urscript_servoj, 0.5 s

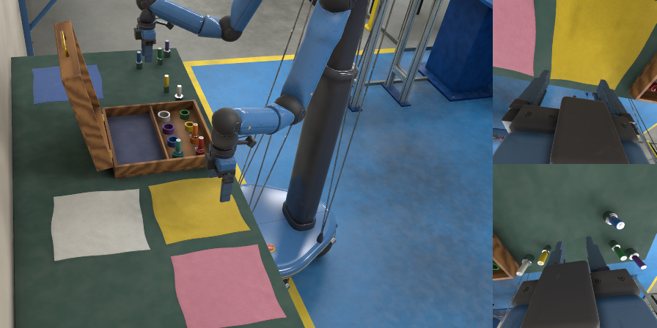R joints 19 16 94 0 -110 -19, 502 -362 108, 0 0 -100, 0 -100 0, 43. L joints 30 17 98 0 -115 -30, 467 435 132, 0 0 -100, 0 -100 0, 94. Torso joints 780. Base. Camera 893 1482 1162, -33 -69 -64, -93 34 11
servoj([0.3361, 0.2819, 1.6435, 0.0023, -1.9279, -0.3343]) # right
rq_move(139) # right
servoj([0.5172, 0.2930, 1.7057, 0.0004, -1.9989, -0.5170]) # left
rq_move(0) # left
set_torso([0.780])
set_base([0.000, 0.000, 0.0000])

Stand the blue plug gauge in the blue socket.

servoj([0.4866, 0.4058, 1.4480, 0.0014, -1.8571, -0.4852]) # right
rq_move(131) # right
